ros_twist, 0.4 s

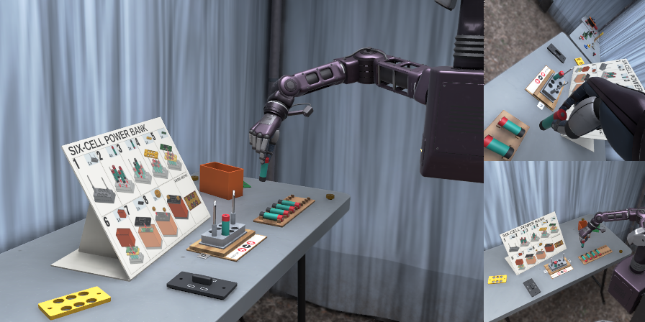R 512 -111 172, 8 0 -100, 18 98 2, 7, tips 13 25 104, 13 51 106, 6 37 54, -9 35 49, -18 34 44. Base. Camera 98 1244 505, 32 -92 -23, -94 -34 3

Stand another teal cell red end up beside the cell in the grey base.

twist: {linear: {x: 0.064, y: 0.220, z: 0.049}, angular: {x: 0.06, y: 0.26, z: -0.08}}
gripper: {position: 0.000}
thumb: {thumb_x: 0.000, thumb_y: 0.000, thumb_z: 0.000}
index: {index_x: 0.000, index_y: 0.000, index_z: 0.000}
middle: {middle_x: 0.000, middle_y: 0.000, middle_z: 0.000}
ring: {ring_x: 0.000, ring_y: 0.000, ring_z: 0.000}
little: {little_x: 0.000, little_y: 0.000, little_z: 0.000}
cmd_vel: {linear: {x: 0.000, y: 0.000}, angular: {z: 0.000}}
